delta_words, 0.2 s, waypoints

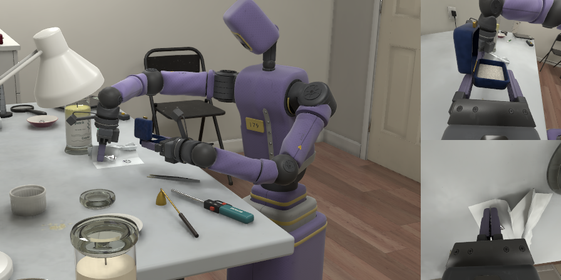R -310 554 1682, -18 98 -3, -21 0 98, 1. L -145 478 1593, -77 0 64, 64 0 77, 54. Camera 575, 0 28 96, 100 -2 0

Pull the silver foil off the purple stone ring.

R left 1 down 1 tipright 2 open 19 L right 0 close 8
